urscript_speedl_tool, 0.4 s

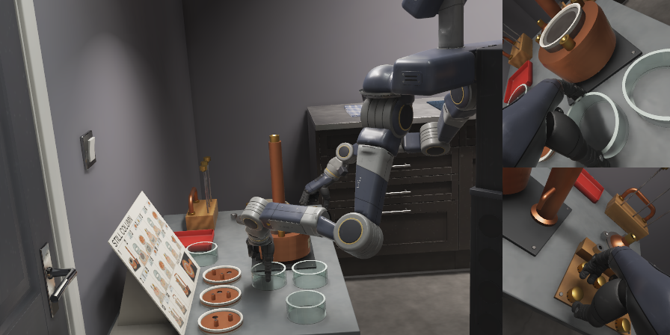R 177 708 2106, -5 100 0, -100 -5 3, 36, tips 15 21 124, 24 72 125, 6 72 125, -10 40 66, -22 39 60. L -7 717 1646, 0 100 0, -3 0 -100, 96, tips 15 12 123, 23 -106 124, 6 -106 125, -10 -40 66, -22 -39 60. Base. Camera 753, -2 24 97, 100 8 0

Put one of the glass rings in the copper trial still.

speedl(in_tool([0.000, 0.000, 0.000, 0.00, 0.00, 0.00]), a=5) # right
rq_move(159) # right
set_thumb([0.000, 0.000, 0.000]) # right
set_index([0.000, 0.000, 0.000]) # right
set_middle([0.000, 0.000, 0.000]) # right
set_ring([0.000, 0.000, 0.000]) # right
set_little([0.000, 0.000, 0.000]) # right
speedl(in_tool([-0.001, 0.000, 0.001, 0.00, 0.00, 0.00]), a=5) # left
rq_move(39) # left
set_thumb([0.000, -0.024, 0.004]) # left
set_index([0.002, 0.012, 0.004]) # left
set_middle([0.001, 0.020, 0.000]) # left
set_ring([0.000, 0.000, 0.000]) # left
set_little([0.000, 0.000, 0.000]) # left
set_base([0.000, 0.000, 0.000])
